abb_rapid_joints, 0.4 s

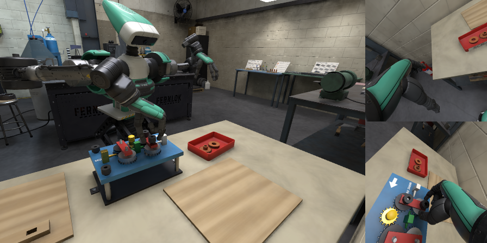R joints 129 81 -116 100 119 -65 -43, 486 -344 136, 0 -1 -100, 57 82 -1, 18, tips 15 24 125, 16 70 125, 6 43 74, -10 40 66, -21 39 59. L joints 90 77 -44 139 85 -97 57, 378 228 252, 1 0 -100, -100 0 -1, 96, tips 15 12 123, 21 -106 124, 4 -106 125, -13 -107 122, -28 -104 102. Torso joints 228. Base. Camera 822 -707 383, -49 79 -36, 84 54 3
T_ROB_R: MoveAbsJ [129.2,81.4,-116.3,99.6,118.7,-65.2,-42.8], vmax, fine, tool0;
T_ROB_R: g_MoveTo 17.9;
T_ROB_R: Set_thumb [15.2,23.6,124.6];
T_ROB_R: Set_index [15.5,69.8,125.2];
T_ROB_R: Set_middle [5.8,43.2,74.0];
T_ROB_R: Set_ring [-10.0,40.1,66.1];
T_ROB_R: Set_little [-21.3,38.5,59.1];
T_ROB_L: MoveAbsJ [90.3,77.4,-44.5,138.9,84.7,-97.2,57.4], vmax, fine, tool0;
T_ROB_L: g_MoveTo 96.0;
T_ROB_L: Set_thumb [15.0,12.0,123.1];
T_ROB_L: Set_index [21.1,-105.7,124.2];
T_ROB_L: Set_middle [4.0,-106.2,125.3];
T_ROB_L: Set_ring [-12.6,-106.9,121.5];
T_ROB_L: Set_little [-28.2,-104.4,102.2];
Set_torso [227.9];
Set_base [0.0,0.0,0.0];

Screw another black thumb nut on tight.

T_ROB_R: MoveAbsJ [122.6,62.9,-116.7,75.6,138.5,-91.4,-95.3], vmax, fine, tool0;
T_ROB_R: g_MoveTo 18.1;
T_ROB_R: Set_thumb [14.8,23.7,124.6];
T_ROB_R: Set_index [15.3,69.7,125.6];
T_ROB_R: Set_middle [5.7,43.3,74.2];
T_ROB_R: Set_ring [-10.0,40.2,66.2];
T_ROB_R: Set_little [-21.0,38.7,58.8];
T_ROB_L: MoveAbsJ [90.4,77.4,-44.4,138.9,84.8,-97.3,57.4], vmax, fine, tool0;
